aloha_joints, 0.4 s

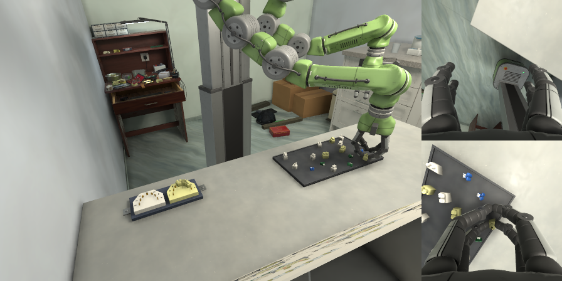R joints -22 40 5 46 153 109 150, 589 43 37, -4 13 -99, 96 29 0, 0, tips 18 -5 146, 18 8 146, -18 12 146, -18 -12 147. L joints 30 -30 78 61 53 -138 126, 400 381 122, 0 0 -100, 23 -97 0, 126, tips 18 74 147, 18 -74 147, -18 -74 147, -18 74 147. Torso joints 819. Base. Camera 843 -742 504, -73 47 -50, 57 81 -7
[0.522, -0.523, 1.353, 1.059, 0.921, -2.417, 2.201, 1.00, 0.018, 0.074, 0.147, 0.018, -0.074, 0.147, -0.018, -0.074, 0.147, -0.018, 0.074, 0.147, -0.380, 0.693, 0.081, 0.806, 2.667, 1.905, 2.619, 0.00, 0.018, -0.005, 0.146, 0.018, 0.008, 0.146, -0.018, 0.012, 0.146, -0.018, -0.012, 0.147, 0.819, 0.000, 0.000, 0.000]

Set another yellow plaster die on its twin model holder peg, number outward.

[0.522, -0.523, 1.353, 1.059, 0.921, -2.416, 2.201, 1.00, 0.018, 0.074, 0.147, 0.018, -0.074, 0.147, -0.018, -0.074, 0.147, -0.018, 0.074, 0.147, -0.380, 0.688, 0.089, 0.812, 2.661, 1.919, 2.613, 0.00, 0.018, -0.001, 0.145, 0.018, 0.003, 0.144, -0.018, 0.007, 0.144, -0.018, -0.006, 0.145, 0.819, 0.000, 0.000, 0.000]
